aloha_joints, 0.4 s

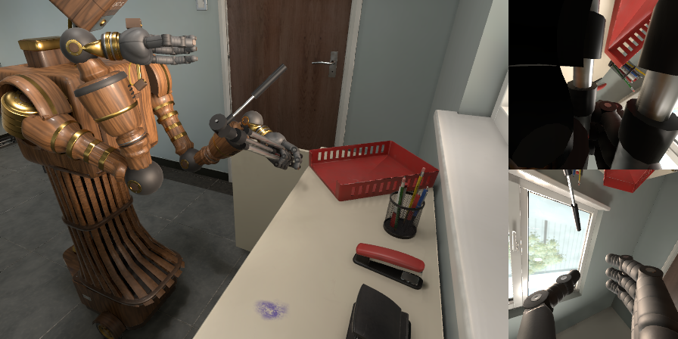R joints 59 -10 138 27 -109 -105, 516 -86 824, 83 56 -3, -53 78 -32, 39, tips 0 -29 145, 23 27 146, 0 27 147, -23 27 147. L joints 26 -5 106 -157 70 14, 720 109 454, 81 -44 -39, 56 39 73, 0, tips 0 11 142, 23 16 78, 0 15 78, -23 14 79. Torso joints 572. Camera 975 -704 911, -38 79 -48, 90 43 -1
[0.453, -0.089, 1.843, -2.736, 1.228, 0.249, 0.00, 0.000, 0.011, 0.142, 0.023, 0.016, 0.078, 0.000, 0.015, 0.078, -0.023, 0.014, 0.079, 1.033, -0.168, 2.406, 0.469, -1.906, -1.833, 0.31, 0.000, -0.029, 0.145, 0.023, 0.027, 0.146, 0.000, 0.027, 0.147, -0.023, 0.027, 0.147, 0.572]

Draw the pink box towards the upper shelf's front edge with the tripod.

[0.286, 0.004, 2.037, -2.767, 1.281, 0.574, 0.00, 0.000, -0.016, 0.132, 0.023, -0.011, 0.020, 0.000, -0.012, 0.019, -0.023, -0.013, 0.018, 0.798, -0.145, 2.418, 0.710, -1.846, -1.815, 0.30, 0.000, -0.030, 0.145, 0.023, 0.028, 0.146, 0.000, 0.027, 0.147, -0.023, 0.027, 0.146, 0.572]
